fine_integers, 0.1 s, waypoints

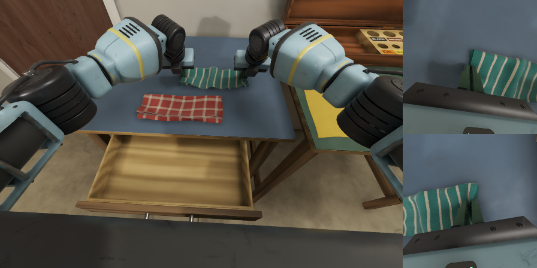R 757 -128 797, 41 8 -91, 4 -100 -7, 10. L 754 106 800, 41 -5 -91, -1 -100 5, 4. Base. Head 3 57. Camera 204 4 1229, 54 3 -84, 5 -100 0
75749,-12838,79704,-29937,-361,-6372,982,75428,10575,79992,30213,6,6419,424,0,0,0,514,9990

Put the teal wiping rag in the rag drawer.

75722,-12802,79204,-30014,-373,-6338,530,75205,10127,80885,30671,132,6484,1724,-34,8,0,515,9909
